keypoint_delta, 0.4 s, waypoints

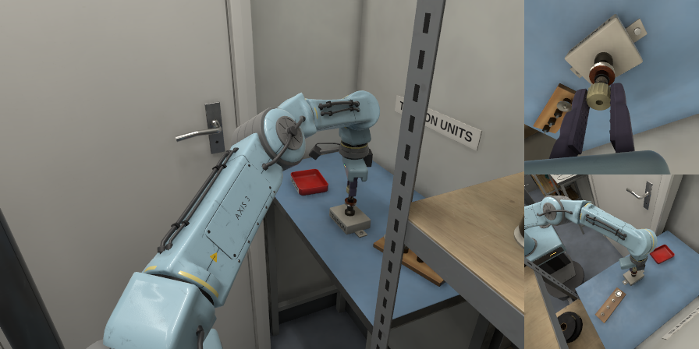R 198 504 828, 0 100 0, 4 0 100, 23. Camera 609, -2 49 87, 100 5 0

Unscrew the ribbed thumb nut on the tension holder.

R493500496515500529482500471
